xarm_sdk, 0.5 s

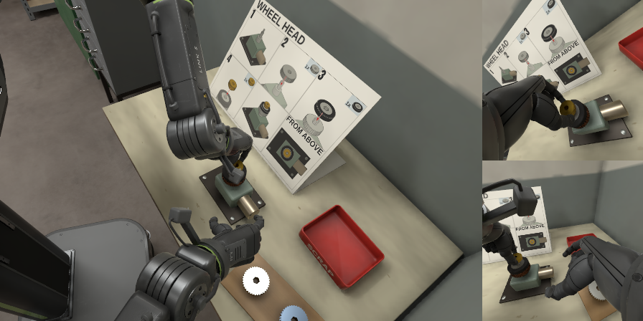R 466 -171 943, 11 70 -71, 99 -16 0, 45, tips 12 0 104, 13 79 105, 5 37 62, -8 34 55, -18 33 50. L 500 -41 926, 1 0 -100, -81 -59 0, 14, tips 13 -20 104, 13 -57 105, 6 -37 53, -8 -36 47, -18 -35 43. Base. Camera 374 -377 1458, 21 53 -82, 96 -25 9
right.set_servo_cartesian([466.1, -170.7, 943.0, 179.9, -45.0, 81.0])
right.set_gripper_position(473)
right.move_thumb(12.3, 0.3, 104.4)
right.move_index(12.7, 78.6, 104.9)
right.move_middle(5.0, 36.8, 62.3)
right.move_ring(-8.4, 33.7, 55.3)
right.move_little(-18.0, 33.1, 50.0)
left.set_servo_cartesian([499.5, -40.8, 925.6, -179.7, -0.3, -53.7])
left.set_gripper_position(152)
left.move_thumb(13.2, -20.3, 104.3)
left.move_index(13.1, -57.2, 104.9)
left.move_middle(5.8, -37.5, 52.8)
left.move_ring(-8.2, -35.5, 47.1)
left.move_little(-18.1, -34.9, 43.1)
base.move(0.0, 0.0, 0.0)

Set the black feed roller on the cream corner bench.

right.set_servo_cartesian([479.5, -137.2, 939.5, 180.0, -45.1, 85.6])
right.set_gripper_position(471)
right.move_thumb(12.3, 0.4, 104.4)
right.move_index(12.7, 78.7, 104.9)
right.move_middle(5.0, 36.8, 61.6)
right.move_ring(-8.5, 33.7, 54.5)
right.move_little(-17.5, 33.2, 49.3)
left.set_servo_cartesian([531.4, 4.1, 946.0, -180.0, 0.0, -47.7])
left.set_gripper_position(4)
left.move_thumb(15.0, -36.2, 100.3)
left.move_index(15.3, -41.1, 99.8)
left.move_ring(-8.3, -34.9, 47.4)
left.move_little(-17.9, -34.9, 43.1)
base.move(0.0, -0.1, 0.0)
